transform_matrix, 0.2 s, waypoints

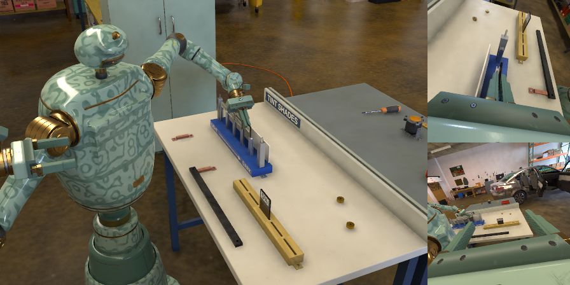R 255 -350 478, 59 81 -7, 81 -58 3, 110. L 315 520 159, 61 -49 -63, -63 -78 0, 4. Base. Camera 1016 -932 1025, -44 74 -51, 86 50 -2
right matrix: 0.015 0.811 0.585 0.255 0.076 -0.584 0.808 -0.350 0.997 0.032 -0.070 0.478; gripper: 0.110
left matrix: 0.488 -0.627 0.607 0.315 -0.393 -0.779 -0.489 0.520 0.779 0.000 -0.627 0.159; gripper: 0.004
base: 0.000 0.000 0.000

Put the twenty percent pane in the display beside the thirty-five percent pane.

right matrix: 0.015 0.811 0.585 0.255 0.076 -0.585 0.808 -0.350 0.997 0.032 -0.070 0.478
left matrix: 0.490 -0.626 0.606 0.314 -0.394 -0.779 -0.487 0.520 0.777 -0.001 -0.629 0.144; gripper: 0.000
